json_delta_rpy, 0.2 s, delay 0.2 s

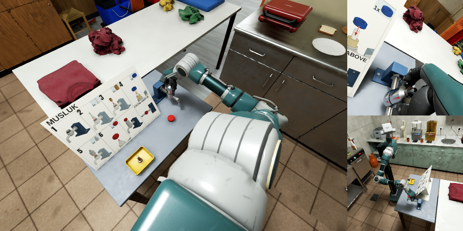R 398 -515 149, -1 0 -100, 92 -39 0, 34, tips 13 23 124, 24 72 125, 6 72 125, -10 43 56, -22 42 51. Base. Head -57 57. Camera 88 -68 730, 29 -45 -84, -84 -54 0

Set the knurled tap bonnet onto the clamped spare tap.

{"arm": {"position": {"x": -0.3, "y": -1.4, "z": 0.0}, "rotation": {"roll": -0.2, "pitch": -0.3, "yaw": -23.3}, "grip": 0.20, "thumb": {"thumb_x": 0.9, "thumb_y": -1.2, "thumb_z": 0.8}, "index": {"index_x": 0.5, "index_y": -1.5, "index_z": 0.0}, "middle": {"middle_x": -0.2, "middle_y": -1.5, "middle_z": 0.2}}}
